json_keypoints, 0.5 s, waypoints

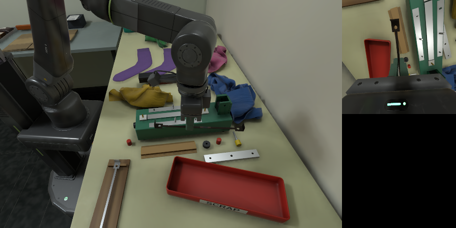R 600 -187 147, 0 0 -100, -2 100 0, 5. Base. Camera 597 -527 529, -10 70 -71, 99 10 -4
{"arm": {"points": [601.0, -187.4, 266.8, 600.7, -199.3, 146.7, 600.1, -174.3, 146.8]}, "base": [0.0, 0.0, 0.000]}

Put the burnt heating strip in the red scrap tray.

{"arm": {"points": [666.3, -277.5, 232.8, 664.8, -290.6, 112.8, 668.1, -265.4, 112.7]}}
